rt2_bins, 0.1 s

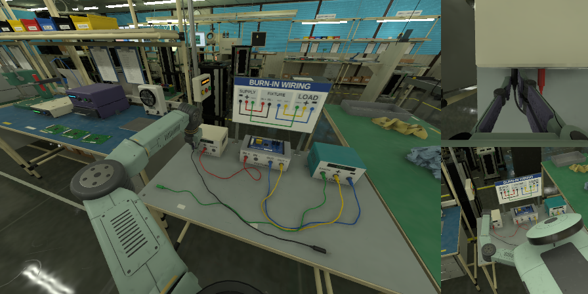R 851 244 57, 33 10 -94, -17 -97 -16, 12. Base. Camera 242 13 519, 80 12 -58, 15 -99 0

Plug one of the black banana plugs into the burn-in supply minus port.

0 127 128 128 128 128 128 255 128 128 128
